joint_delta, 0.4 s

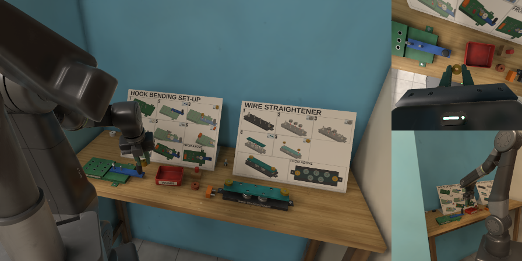R joints 26 3 114 -5 48 -7, 326 -217 111, 20 -17 -96, -28 -95 11, 22. Torso joints 377. Base. Camera -418 -97 659, 80 -35 -50, -39 -92 1

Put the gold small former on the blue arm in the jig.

R395546460590478415478 B500500500
